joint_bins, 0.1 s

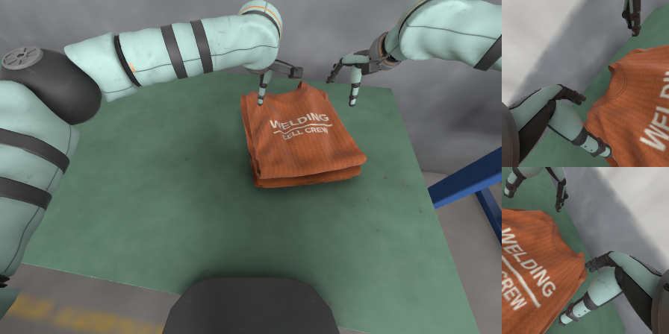R joints 102 75 -84 98 100 -59 48, 614 -231 161, 0 1 -100, 94 33 0, 81, tips 13 -11 103, 18 88 105, 3 89 105. L joints 103 31 -73 80 81 -89 92, 632 -33 155, 8 3 -100, -98 17 -7, 81, tips 13 10 103, 18 -87 105, 3 -89 105. Torso joints 171. Base. Head 0 45. Camera 187 -1 471, 53 0 -85, 0 -100 0

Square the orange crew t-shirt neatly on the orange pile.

128 120 127 121 125 127 131 255 128 128 128 128 128 128 128 128 128 128 129 126 137 131 122 143 255 128 128 128 128 128 128 128 128 128 128 128 128 128 128 128
